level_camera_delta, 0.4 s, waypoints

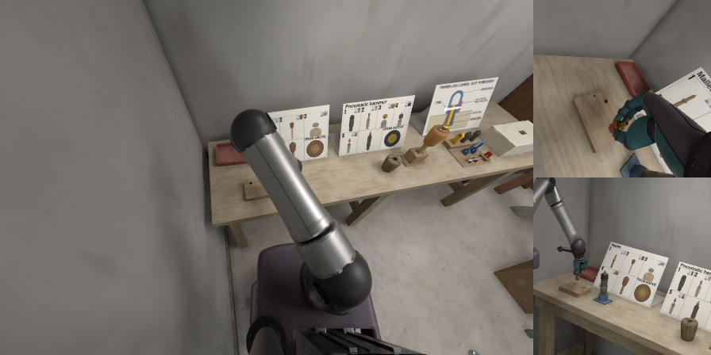R 7 819 502, 0 100 0, -71 0 71, 13, tips 15 33 124, 24 61 125, 6 62 125, -10 41 57, -22 41 52. Camera 945, 0 84 53, 100 0 0

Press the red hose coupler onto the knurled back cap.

R559408532500500500487t502521493i498490497m500489495r499501499l500500500
